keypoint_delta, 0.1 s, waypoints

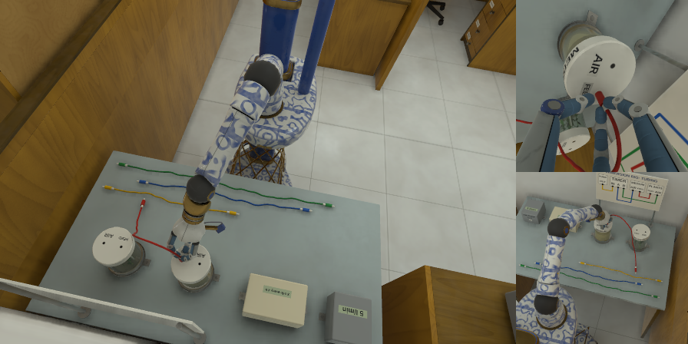R -164 919 263, -26 86 -43, -28 -50 -82, 13, tips 0 -21 146, 9 6 147, -10 4 147. Base. Camera 1102, 6 85 52, 100 -7 0

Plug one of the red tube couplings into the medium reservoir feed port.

R501498499497493490504506511t500500500i491499496m511500496 B500500499
